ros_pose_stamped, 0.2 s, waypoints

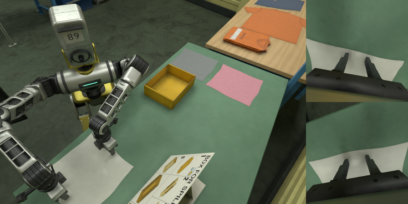R 555 -228 837, 0 0 -100, -89 -45 0, 49. L 445 -6 837, 0 0 -100, 90 45 0, 49. Base. Camera 868 27 1622, -59 27 -76, 40 92 2
right_pose: {position: {x: 0.5547, y: -0.2276, z: 0.8368}, orientation: {x: 0.851, y: -0.525, z: 0.000, w: 0.002}}
right_gripper: {position: 0.0495}
left_pose: {position: {x: 0.4446, y: -0.0064, z: 0.8367}, orientation: {x: -0.526, y: -0.850, z: 0.000, w: 0.001}}
left_gripper: {position: 0.0491}
base: {forward: 0.0000, left: 0.0000, turn_left: 0.000}

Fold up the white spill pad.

right_pose: {position: {x: 0.5547, y: -0.2276, z: 0.8348}, orientation: {x: 0.854, y: -0.520, z: 0.000, w: 0.002}}
left_gripper: {position: 0.0501}
base: {forward: -0.0001, left: 0.0000, turn_left: 0.000}
